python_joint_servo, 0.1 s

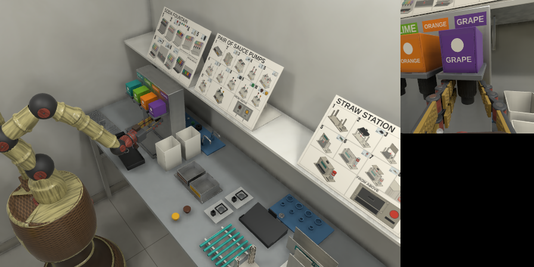R joints 17 -22 72 98 -35 -62 19, 655 -44 232, 97 23 -1, 23 -97 -2, 43. Torso joints 159. Base. Camera -65 -1351 1398, 47 60 -65, 78 -63 -2
arm.servo_j([0.300, -0.392, 1.255, 1.709, -0.614, -1.086, 0.333])
arm.gripper.move(0.043)
torso.move(0.159)
base.move(0.000, 0.000, 0.000)

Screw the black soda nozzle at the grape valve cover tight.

arm.servo_j([0.120, -0.467, 1.293, 1.752, -0.141, -1.008, 0.093])
